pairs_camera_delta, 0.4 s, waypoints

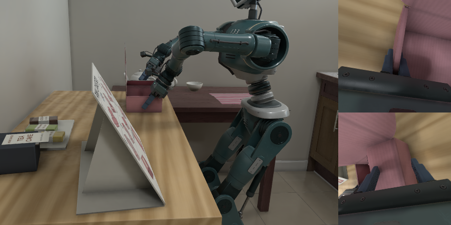R -140 -158 1618, -56 79 -25, -10 23 97, 73. L -108 -30 1420, -62 77 15, -13 -29 95, 9. Base. Camera 405, 3 -96 -28

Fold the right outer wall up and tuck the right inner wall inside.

R: position x=-1 y=+44 z=-3 rotation rx=+3.5 ry=-0.4 rz=+0.2 grip=+1 | L: position x=+2 y=+9 z=+3 rotation rx=-0.2 ry=+0.7 rz=+0.3 grip=-8
